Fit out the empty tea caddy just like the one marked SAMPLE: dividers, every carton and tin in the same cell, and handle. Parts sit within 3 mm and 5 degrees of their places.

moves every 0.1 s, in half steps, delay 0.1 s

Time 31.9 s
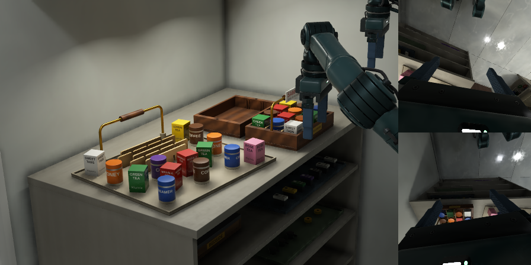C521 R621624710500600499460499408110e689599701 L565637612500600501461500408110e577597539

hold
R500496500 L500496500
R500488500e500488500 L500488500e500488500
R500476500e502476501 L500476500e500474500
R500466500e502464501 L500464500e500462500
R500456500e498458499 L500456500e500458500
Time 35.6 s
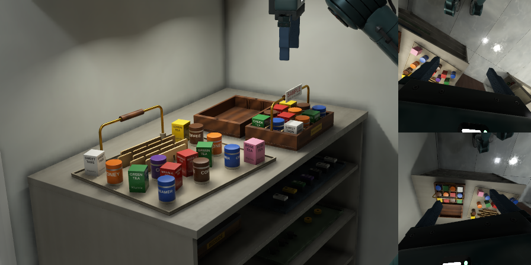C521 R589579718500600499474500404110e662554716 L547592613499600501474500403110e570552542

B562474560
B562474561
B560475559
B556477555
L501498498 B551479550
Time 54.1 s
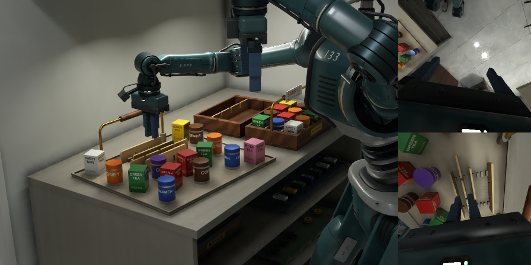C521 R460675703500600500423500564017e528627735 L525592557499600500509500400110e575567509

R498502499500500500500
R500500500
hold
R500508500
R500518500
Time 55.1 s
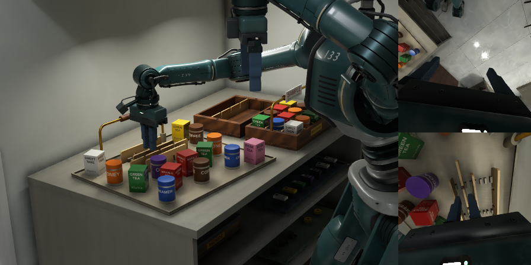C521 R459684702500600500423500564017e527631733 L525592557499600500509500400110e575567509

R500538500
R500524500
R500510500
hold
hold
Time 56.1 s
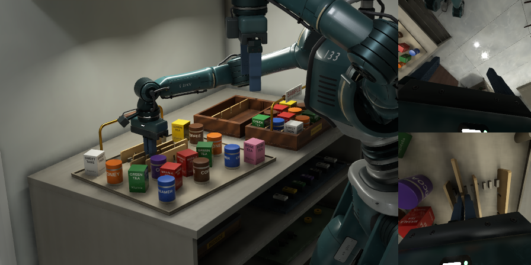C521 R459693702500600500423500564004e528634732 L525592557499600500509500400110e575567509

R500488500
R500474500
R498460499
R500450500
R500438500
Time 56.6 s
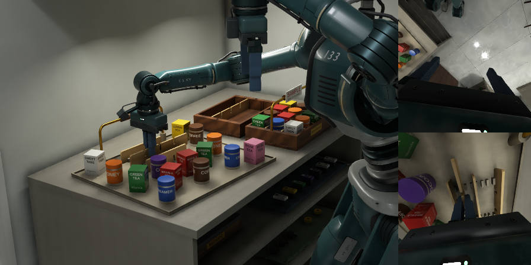C521 R459687702500600500423499564004e528632733 L525592557499600500509500400110e575567509

R503432503
R518436522501500498500
R537448546501498498500
R555466566
R564482576500496497500
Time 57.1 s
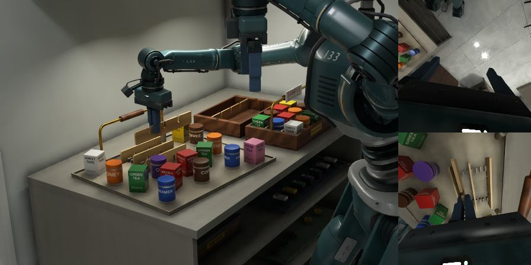C521 R464671708500600501423499564004e530626739 L525592557499600500509500400110e575567509

R566492580
R566498583503496497500
R566500583
R568500581501498498500
R568498581501496498500
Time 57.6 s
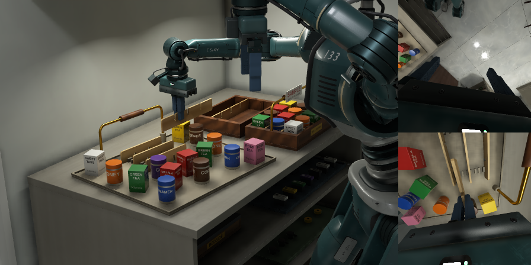C521 R481670730501600502421500561004e549620755 L525592557499600500509500400110e575567509

R568498584
R566498583501496498500
R566500583
R568500581503498497500
R568498581503498497500
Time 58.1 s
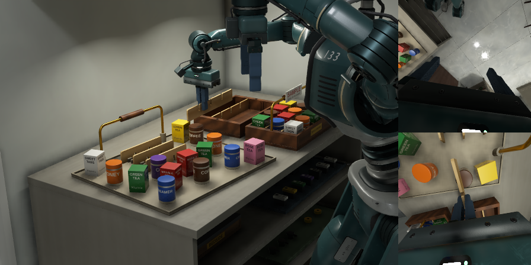C521 R499670752502600503419500559004e570609764 L525592557499600500509500400110e575567509

R568498581501496498500
R566498583501496498500
R566500583
R566502583501498498500
R565514579501496498500
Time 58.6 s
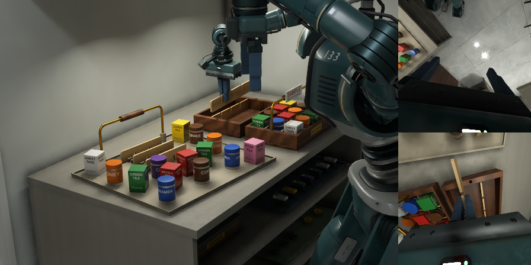C521 R517670774503600504418500557004e586595765 L525592557499600500509500400110e575567509

R558528568503496497500
R536538545
R515538520
R503524505
R502508501
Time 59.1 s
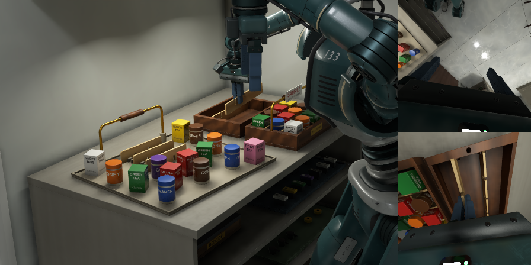C521 R527677787505600505417501555004e590592764 L525592557499600500509500400110e575567509

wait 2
R500500500
R500504500
R499510502499500502500
R499512502
R500512500
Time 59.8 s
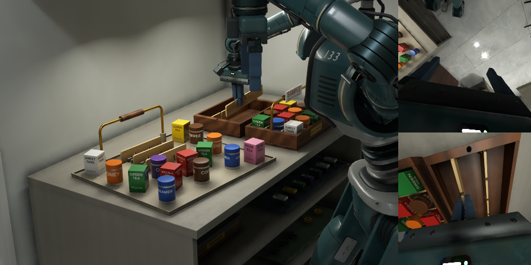C521 R527679787504600505417501555004e590592764 L525592557499600500509500400110e575567509

R500512500
R500512500
R500510497
R498510496
R498510499497500503500
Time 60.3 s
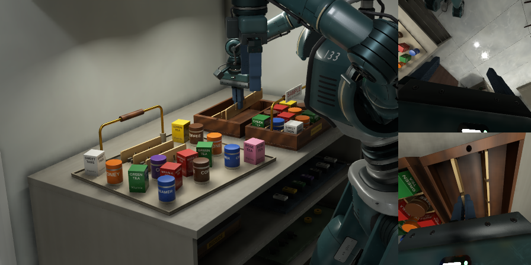C521 R527682787504600504417501555004e589593764 L525592557499600500509500400110e575567509

R500512500495500506500
R500512500493500505500
R502510501
R500510503496500502500
R502512501
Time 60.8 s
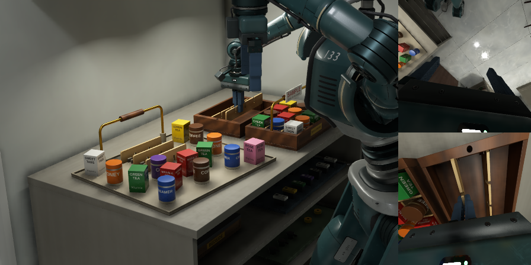C521 R527685787501600501417500555004e589594764 L525592557499600500509500400110e575567509

R500512500499500502500
R500512500
R500510500
R500512500
R500512500
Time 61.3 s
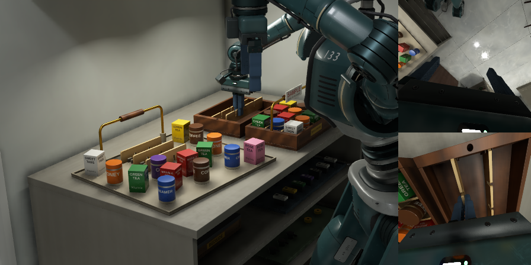C521 R527688787500600499417500555004e588595764 L525592557499600500509500400110e575567509

R500512500
R500510500
R500512500
R502512501
R500512500
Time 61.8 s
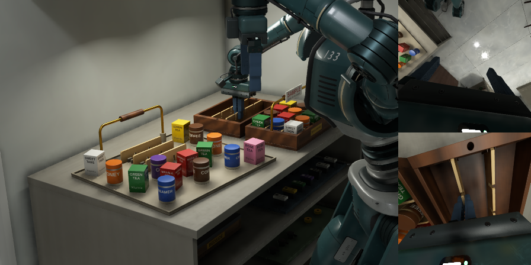C521 R527691787500600499417500555004e587596765 L525592557499600500509500400110e575567509

R500508500
hold
hold
R500502500
hold
hold
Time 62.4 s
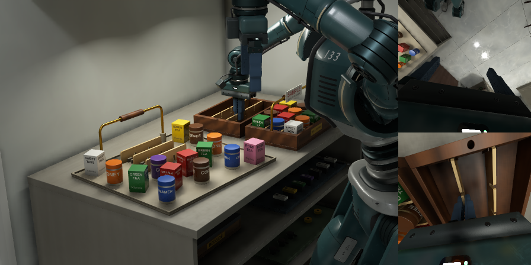C521 R527692787500600500417500555004e586596765 L525592557499600500509500400110e575567509

hold
hold
hold
R498502499500500500513
hold
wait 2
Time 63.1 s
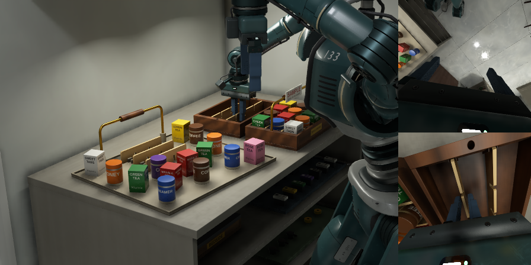C521 R527692787500600500417500555017e586596765 L525592557499600500509500400110e575567509

R500492500
R500480500
R500464500
R502452501
R491444492500500503500
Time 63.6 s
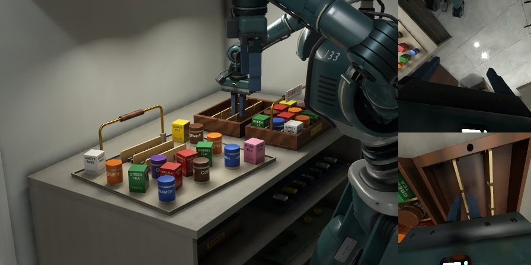C521 R527687787500600500417500555017e588594764 L525591557499600500509500400110e575567509

R473440476503502505500
R452448455505502507500
R434468438506504508500
R423486429506504508500
R422496428506504508500
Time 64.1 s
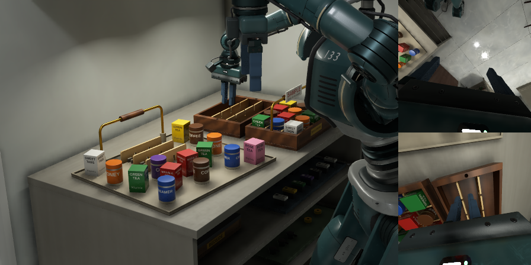C521 R516675776494600504418493557017e589592764 L525592557499600500509500400110e575567509

R422498428505504509500
R420500427507504511500
R420500427507502511500
R420500427508502509500
R422500428508504509500
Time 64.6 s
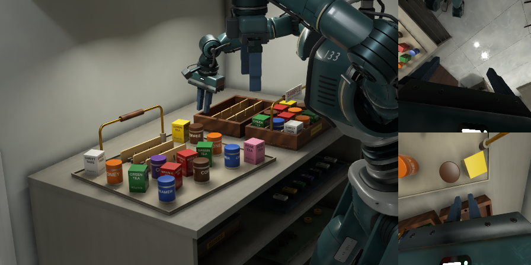C521 R495674757486599510421483558017e577603765 L525591557499600500509500400110e575567509

R422500428507504511500
R422500428507504511500e427550476
R420500427506504508500e419548467
R420498427508504509500
R423500427508504509500
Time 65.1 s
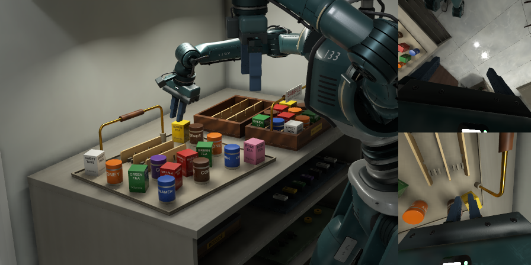C521 R474674738479596517425473560017e557618759 L525591557499600500509500400110e575567509

R425500428508502509500
R425504431506502508500
R437510441505502509500
R458518460503502505500
R478518479
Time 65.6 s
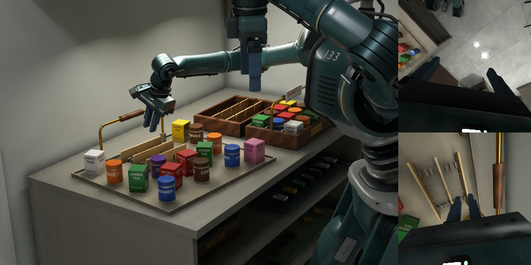C521 R457674721472593523428464560017e538628745 L525592557499600500509500400110e575567509

R492510494
hold
hold
hold
R498510506502500501504
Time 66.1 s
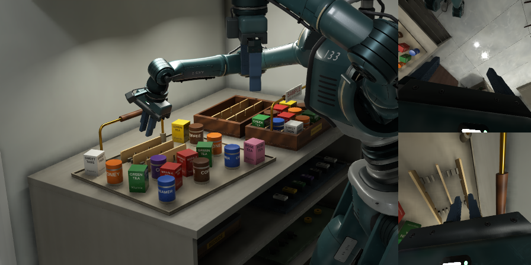C521 R454677718472593524429463560017e535629742 L525592557499600500509500400110e575567509

R495520509
R494528511
R491530511
R490536512
R488540511
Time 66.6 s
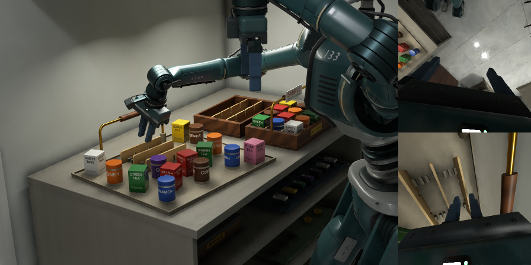C521 R452683721471593524429462560021e536631742 L525592557499600500509500400110e575567509

R490536510
R491526508
R496514505
hold
R500500500
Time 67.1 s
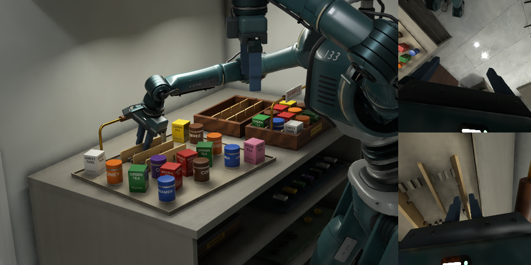C521 R450690723471593524429462560021e535633740 L525592557499600500509500400110e575567509

hold
R500500500500500500486
hold
hold
hold
hold
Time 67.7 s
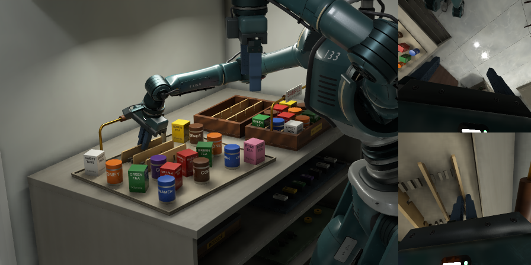C521 R450690723471593524429462560007e535633740 L525592557499600500509500400110e575567509

R500500500500500500497
R500498500
R501490498502500501500
R505476494502500501507
R512454489
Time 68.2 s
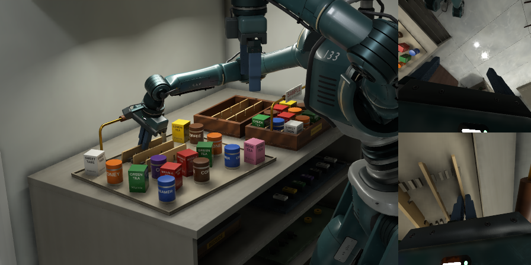C521 R451690723472593524429464560006e535633740 L525592557500600500509500400110e575567509

R514436483
R518438484
R521434481
R526420478498506499500
R534414484497512497500
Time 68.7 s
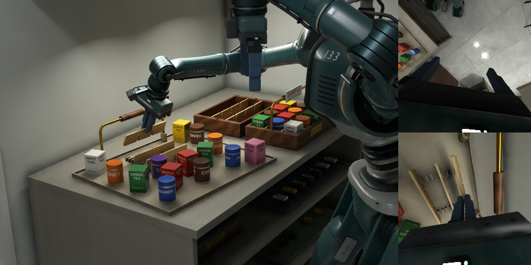C521 R456673718471593525430462560005e536628743 L525592557499600500509500400110e575567509

R548428514494520498500
R564448548493530496500
R573472575491534495500
R574488587489534494500
R571496590489534494500
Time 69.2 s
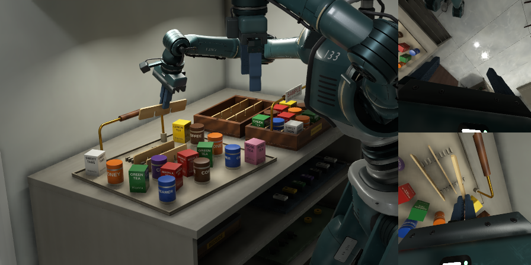C521 R470658728479595525444468577005e543622751 L525592557499600500509500400110e575567509

R570498588491534495500
R570500591491534495500
R570500591490534497500
R568500590490534497500
R568500590491534495500
